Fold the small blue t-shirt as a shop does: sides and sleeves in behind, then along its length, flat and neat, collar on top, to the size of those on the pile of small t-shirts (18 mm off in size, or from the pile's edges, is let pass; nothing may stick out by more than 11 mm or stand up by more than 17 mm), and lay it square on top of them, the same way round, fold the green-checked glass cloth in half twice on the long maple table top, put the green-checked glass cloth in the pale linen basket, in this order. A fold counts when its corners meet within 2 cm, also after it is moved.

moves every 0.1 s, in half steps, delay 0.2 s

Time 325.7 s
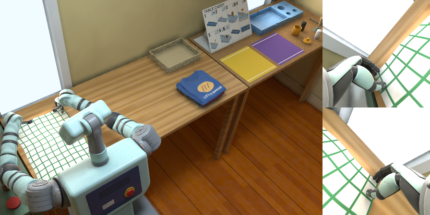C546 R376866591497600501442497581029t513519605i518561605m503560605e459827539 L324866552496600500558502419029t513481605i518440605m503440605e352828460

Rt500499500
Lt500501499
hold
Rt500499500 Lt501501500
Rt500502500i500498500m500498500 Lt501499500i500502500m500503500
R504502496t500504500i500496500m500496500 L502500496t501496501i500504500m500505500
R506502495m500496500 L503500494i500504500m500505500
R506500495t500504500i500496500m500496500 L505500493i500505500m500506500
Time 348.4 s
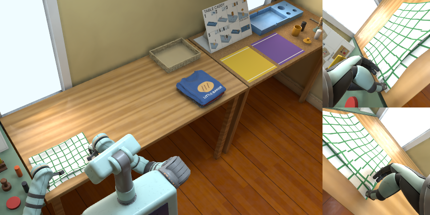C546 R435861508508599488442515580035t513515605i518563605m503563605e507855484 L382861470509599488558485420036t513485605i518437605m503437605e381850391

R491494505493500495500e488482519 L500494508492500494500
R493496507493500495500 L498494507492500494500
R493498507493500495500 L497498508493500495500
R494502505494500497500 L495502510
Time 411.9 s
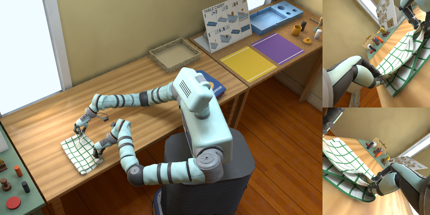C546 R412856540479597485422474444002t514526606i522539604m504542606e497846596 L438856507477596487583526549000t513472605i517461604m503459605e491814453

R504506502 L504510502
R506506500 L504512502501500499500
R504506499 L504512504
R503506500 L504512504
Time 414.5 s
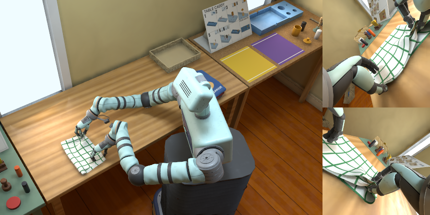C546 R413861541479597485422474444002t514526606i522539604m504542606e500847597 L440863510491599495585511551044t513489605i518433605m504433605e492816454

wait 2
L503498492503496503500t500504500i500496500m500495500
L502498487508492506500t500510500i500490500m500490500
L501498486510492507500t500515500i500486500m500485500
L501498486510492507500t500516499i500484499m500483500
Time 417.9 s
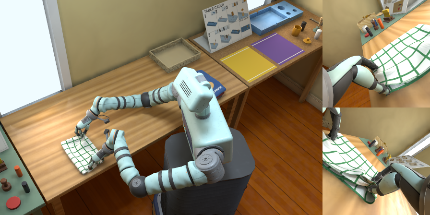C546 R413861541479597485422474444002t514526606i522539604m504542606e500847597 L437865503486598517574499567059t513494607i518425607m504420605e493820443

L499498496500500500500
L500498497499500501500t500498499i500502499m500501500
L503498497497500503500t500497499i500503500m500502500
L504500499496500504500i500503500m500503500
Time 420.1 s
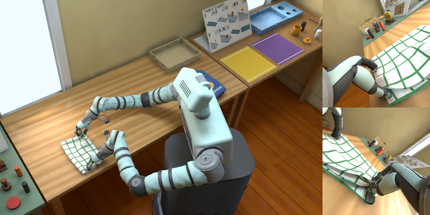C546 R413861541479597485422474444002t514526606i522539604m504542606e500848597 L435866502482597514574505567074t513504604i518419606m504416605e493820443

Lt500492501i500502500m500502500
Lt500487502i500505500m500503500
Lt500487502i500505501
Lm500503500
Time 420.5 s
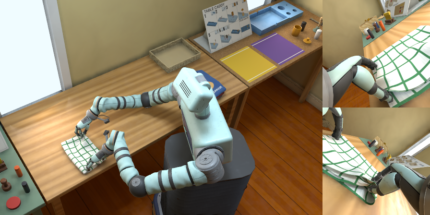C546 R413861541479597485422474444002t514526606i522539604m504542606e500848597 L435866502482597514574505567077t513507604i518419606m503417605e493820443

Lt500496500i500501500
L501498499t500499500i500499499
Lt499501499
L501496499
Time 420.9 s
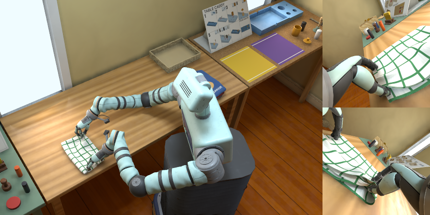C546 R413861541479597485422474444002t514526606i522539604m504542606e500848597 L435866502482597514574504567064t513498605i518423606m504420605e493820443

hold
Lt500499500m500501500
Li500501500
hold
L503492497m500501500
L504484499
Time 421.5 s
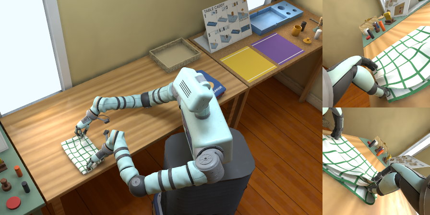C546 R413861541479597485422474444002t514526606i522539604m504542606e500848597 L435866502482597514574505567064t513498605i518422605m504421605e493820443

L506480500t500503500i500497500m500499500
L506484503t500506500i500495500m500496500
L506490503t500505500
hold
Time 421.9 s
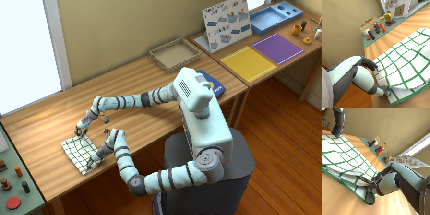C546 R413861541479597485422474444002t514526606i522539604m504542606e500848597 L436863502482597514574505567066t513499605i518421606m504421605e493819443

hold
hold
L504496502497502500500t500495500i500505500m500506500
L504496504494502500500t500489500i500511500m500511500
L505496509490504501500t500497500i500502500m500501500
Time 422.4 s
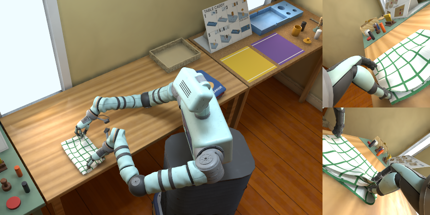C546 R413861541479597485422474444002t514526606i522539604m504542606e500848597 L436863502482597513574505567073t513503605i518418605m504418605e492819444

L507496513487506501500t500492500i500504500m500502500
L508496514486506499500t500498500i500503500m500504500
L508496514484504501500t500497500i500504500m500505500
L507496513484506501500t500501500i500499500m500501500
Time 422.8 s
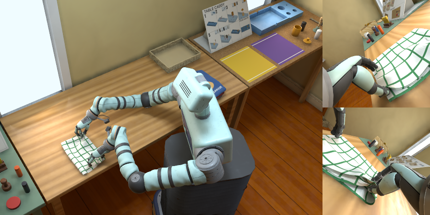C546 R413861541479597485422474444002t514526606i522539604m504542606e500848597 L437862505482598506577510563058t513495605i518425606m504423605e492818447

L507496513486506499500t500495500i500503500m500501500
L508496514486506499500t500500499i500501500m500502500
L508498512486504499500t500499500m500502500
L508498509489504500500t500493500i500505500m500505500
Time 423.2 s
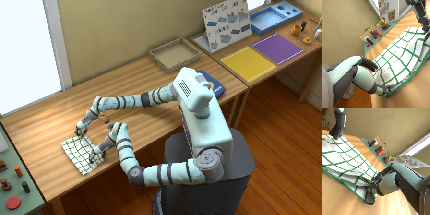C546 R413861541479597485422474444002t514526606i522539604m504542606e500848597 L438862508482598495579518558052t513492605i518428606m504427605e492817453

L505496506492504500500t500499500i500501500m500501500
Lt500501500
L503496500m500498500
hold
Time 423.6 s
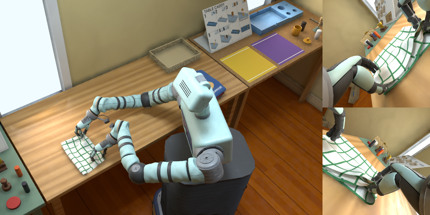C546 R413861541479597485422474444002t514526606i522539604m504542606e500848597 L439862510482598488581522554046t513489605i518431606m504431605e492817457

hold
L504498499501500499500
L504498499503500497500
L506500500504500496500
L507502502505500493500
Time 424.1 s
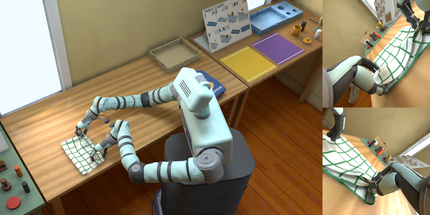C546 R413861541479597485422474444002t514526606i522539604m504542606e500848597 L439863510483598488581521554050t513492605i518430606m504429605e492817458

L506504500506500492500
L504506499506500492500
L503506497506500492500
L503508497506500492500
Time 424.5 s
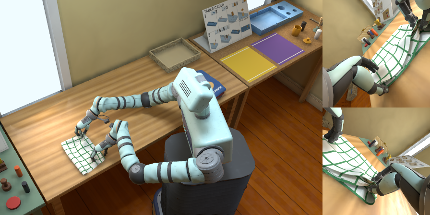C546 R413861541479597485422474444002t514526606i522539604m504542606e500848597 L440864510488599492582514555050t513492605i518430606m504429605e492817457

L503508497505500493500
L503506497
L503504497501500499500
hold
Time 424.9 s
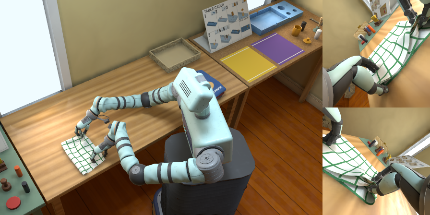C546 R413861541479597485422474444002t514526606i522539604m504542606e500848597 L440866510494600495583508555050t513492605i518430606m504429605e492818456

hold
hold
L500502497t500495500i500504500m500505500
L499502496
L497502494t500495500i500504500m500505500
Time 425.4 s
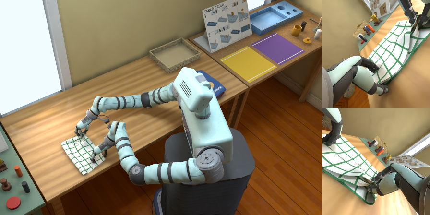C546 R413861541479597485422474444002t514526606i522539604m504542606e500848597 L440866510494600496583507556050t513492605i518430606m504429605e492818456

L497502494500500500500t500495500i500505500m500505500
L497502494i500505500m500505500
L496502493t500495500i500506500m500505500
L497502494t500495500i500506500m500505500
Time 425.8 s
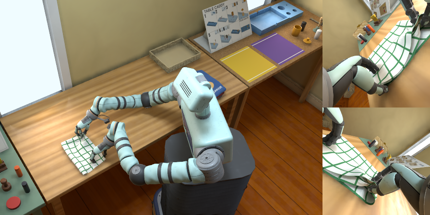C546 R413861541479597485422474444002t514526606i522539604m504542606e500848597 L439866510495600496583506555044t513491605i518434606m504434605e492818456

L497502494t500495500i500506500m500504501
L497502494499500501500t500495500i500507500m500504501
L497502494t500495500i500507500m500505501
L499502496500500503500t500495500i500507500m500505500e499494501
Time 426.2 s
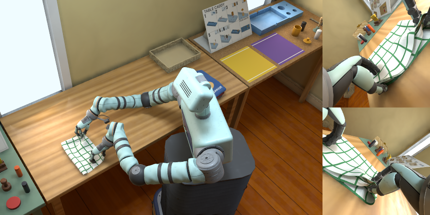C546 R413861541479597485422474444002t514526606i522539604m504542606e500848597 L438866509495600496583507556036t513489605i518441606m504440605e492818456

L499502496498500504500t500494500i500508500m500505500e499494501
L497502494497500503500t500494500i500508499m500505500
L497502494497500503500t500493500i500508499m500505500
L497504494497500506500t500492499i500508499m500505500
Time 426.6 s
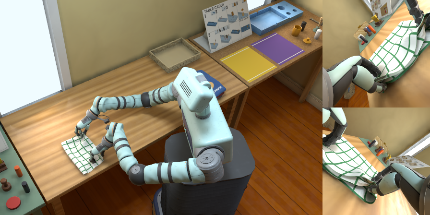C546 R413861541479596485422474444002t514526606i522539604m504542606e500847597 L437866508493600495583509555027t513486605i518448606m504446605e492816456

L496504493495498507500t500492500i500506500m500505500
L496504493495498507500t500491500i500506499m500505500
L496504493495500507500t500492500i500506499m500505500
L496504493t500490499m500505499
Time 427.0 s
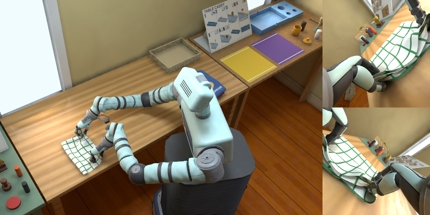C546 R413861541479596485422474444002t514526606i522539604m504542606e500847597 L436866508490599493582512556016t512482605i518456606m504451605e492816456

L495504491497500503500t500489499m500506500
Lm500505500
Lt500495499m500505500
Lt501490498i499501500m500502499
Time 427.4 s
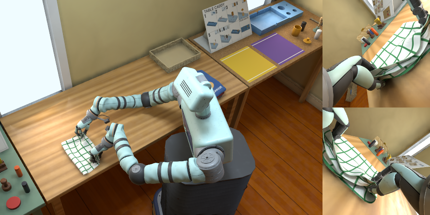C546 R413861541479597485422474444002t514526606i522539604m504542606e500847596 L435866507487599492582515555007t512478605i518460605m504456605e492816456

Lt501484496i499505498m500504497
Lt502478493i498509496m500505496
Lm500506497
Li499509496
Lm501507497
hold
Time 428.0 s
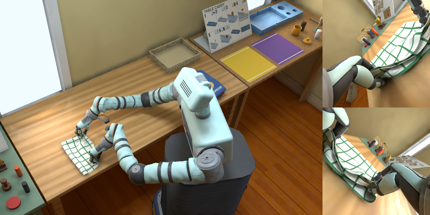C546 R413861541479597485422474444002t514526606i522539604m504542606e500847596 L434866507487599491582516555004t513475605i516460605m503457606e492816456

hold
R501496499 L503500497
R500494497 L501496499
R499490496 L501490499
R499486496 L503486497
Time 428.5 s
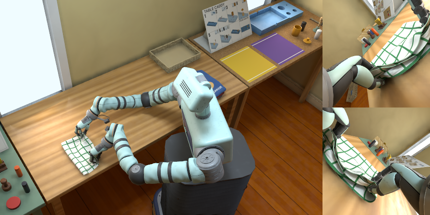C546 R413861541479597485422474444002t514526606i522539604m504542606e500847597 L434865507487599491582516555004t513475605i518460605m503457606e492816456

R500484497 L502480496
R500484497 L500478497
R499484496 L501478499499500501500
R499484496 L503478497498500504500
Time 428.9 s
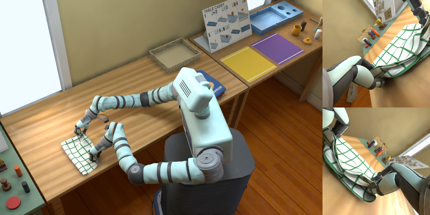C546 R412859541479597485422474444002t514526606i522539604m504542606e498847596 L434863506487599491582516555003t513474605i518459605m504458606e491815455

R499486496 L502478496498500504500
R499486496 L499478496
R499484496 L497478497499500501500
R499484496 L497480494
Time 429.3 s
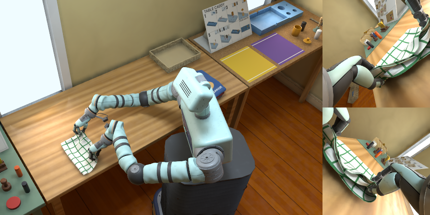C546 R411856540479597485422474444002t514526606i522539604m504542606e497845596 L433858506485598490582518555003t513474605i518459605m504458606e491814455

R500486497 L499480493499500501500
R500486497 L497482494498500504500
R500488497 L499486496
R500492497 L502490496
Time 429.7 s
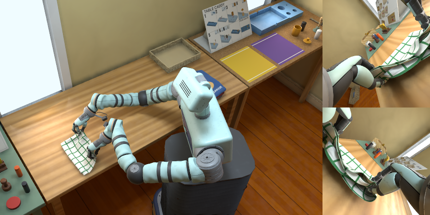C546 R410853540479597485422474444002t514526606i522539604m504542606e495844596 L432854505484598489581520555003t513474605i518459605m504458606e490812454

R501494499
L501494499
L501496499
hold
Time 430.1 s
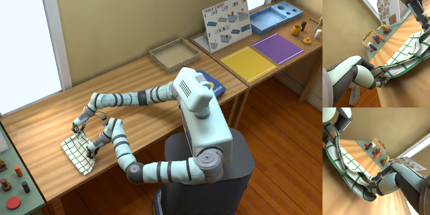C546 R410852539479597485422474444002t514526606i522539604m504542606e495843596 L432853505483598489581521555003t513474605i518459605m504458606e490812454

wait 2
R500492497 L502494496
R499488496 L500490494
R497486494 L497486494
R496482493 L496484493
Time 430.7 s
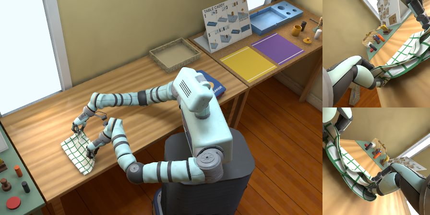C546 R410852539479597485422474444002t514526606i522539604m504542606e494843596 L431853505482598488581521555003t513474605i518459605m504458606e490811454

R492478491 L495482491499500501500
R491474490 L492478491
R491472490 L491476490
R489468488 L489474488e494480497
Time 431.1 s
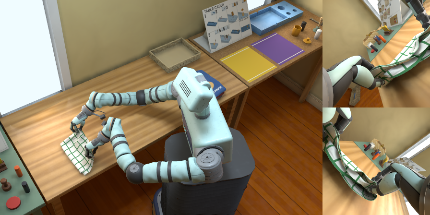C546 R408849538479597485422474444002t514526606i522539604m504542606e492841595 L430850503482598488581521554003t513474605i518459605m504458606e490810453

R488468487 L489472488500500503500
R488466487 L488470487
R489466485 L489470485499502501500
R488466484499504501500e481488477 L491470484
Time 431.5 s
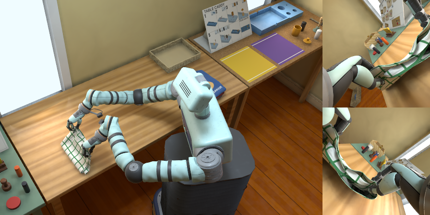C546 R405843536479597485422474444002t514526606i522539604m504542606e488838592 L427845501481597488581522554003t513474605i518459605m504458606e489806452

R489466483499506501500 L491472484499502501500
R491466481500504503500 L492472483499504501500
R495468483500504503500 L495470483500504503500
R501468486499506501500 L495472483500504503500
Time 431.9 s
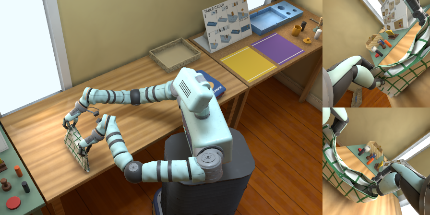C546 R402836533478596485420473446002t514526606i522539604m504542606e483834589 L424840498481597487581523553003t513474605i518459605m504458606e488803450

R508468488499508501500 L499472482499506501500
R513470488500508503500 L502472479499508501500
R516472485500508503500 L505472476499510501500
R519472480500510500500 L508472473500510503500
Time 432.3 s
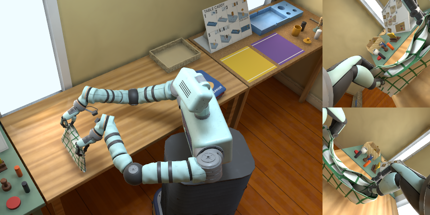C546 R401830530476596485418472449002t513526606i522539604m504542606e481832586 L422834495479597487583525550003t513474605i518459605m504458606e488801446

R522474477500510500500 L510474472501508501500
R524474476500510500500 L510474469500508500500
R525474477500510500500 L513476469499510501500
R525476477499510501500 L514476471499510501500e509488459
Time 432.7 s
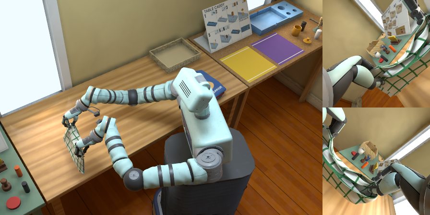C546 R405825526475596487415471455002t513526606i522539604m504542606e480831584 L423829489477597489586526544003t513474605i518459605m504458606e488799438

R525478477499508501500 L514478471499510501500e510488461
R525478477500508500500 L514478471499510501500
R526480478501510501500 L514480474499508501500
R526482478501510501500 L514482477501508501500
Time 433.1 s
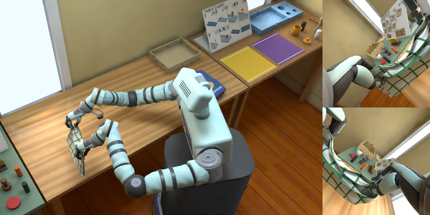C546 R409820521473596488412471462002t513526606i522539604m504542606e478830581 L425824483475596489589527536003t514474605i518459605m504458606e490796429

R525482477500510500500 L514482477501508501500
R525482480500510500500 L514482474499510501500
R528482480499510501500 L514484474499510501500
R526482478499510501500 L514484477500508500500
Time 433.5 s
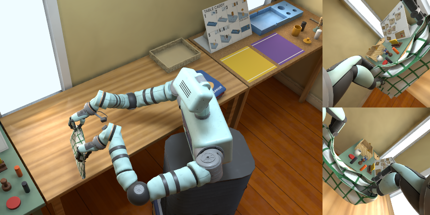C546 R414817516472595490410470469002t513526606i522539604m504542606e477829576 L427820477473596491591529530003t514474605i518459605m504458606e493795421

R528484477500508500500 L514484477500508500500
R528486480500508500500 L514486477499508501500
R526488481501508501500 L514488479499508501500
R523490484501508501500 L513488482500508503500
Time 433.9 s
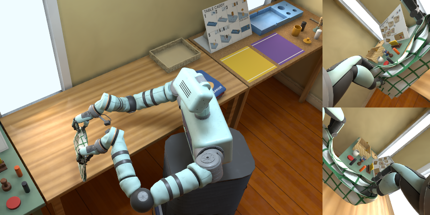C546 R420814511471595492408470476002t513526606i522539604m504542606e477829570 L429817472472596493593529524003t514474605i518459605m504458606e496794414

R522490485500508500500 L512490484
R519492488500506500500 L510492488500504500500
R514494492500504500500 L507494490500504500500
R510494496 L506494495
